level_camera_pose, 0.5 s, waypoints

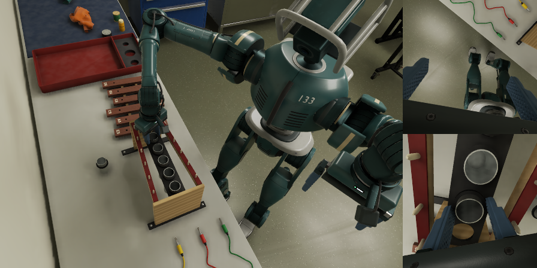R -98 842 600, 0 100 1, -64 1 -77, 45. L 321 506 218, 0 100 0, -76 0 65, 110. Base. Camera 1029, 8 80 59, 100 -10 0
R476710400500600501436501423045 L580627305500600500424500565110 B500500500

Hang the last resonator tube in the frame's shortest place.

R475699400
